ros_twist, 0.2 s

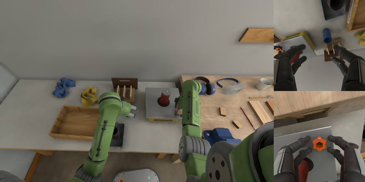R 467 -341 25, -1 0 -100, -95 32 0, 43, tips 19 -30 147, 18 30 147, -18 30 147, -18 -29 147. L 446 5 167, 39 -20 -90, 46 89 0, 72, tips 19 44 146, 18 -44 146, -18 -44 146, -18 44 146. Base. Camera 106 -10 787, 59 -7 -80, -13 -99 0

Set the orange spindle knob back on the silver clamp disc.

right_twist: {linear: {x: 0.000, y: 0.000, z: 0.000}, angular: {x: 0.00, y: 0.00, z: 0.00}}
right_gripper: {position: 0.034}
right_thumb: {thumb_x: 0.000, thumb_y: 0.025, thumb_z: -0.001}
right_index: {index_x: 0.000, index_y: -0.018, index_z: 0.002}
right_middle: {middle_x: 0.000, middle_y: -0.017, middle_z: 0.002}
right_ring: {ring_x: 0.000, ring_y: 0.012, ring_z: 0.002}
left_twist: {linear: {x: 0.000, y: 0.000, z: 0.000}, angular: {x: 0.00, y: 0.00, z: 0.00}}
left_gripper: {position: 0.072}
left_thumb: {thumb_x: 0.000, thumb_y: 0.000, thumb_z: 0.000}
left_index: {index_x: 0.000, index_y: 0.000, index_z: 0.000}
left_middle: {middle_x: 0.000, middle_y: 0.000, middle_z: 0.000}
left_ring: {ring_x: 0.000, ring_y: 0.000, ring_z: 0.000}
cmd_vel: {linear: {x: 0.000, y: 0.000}, angular: {z: 0.00}}
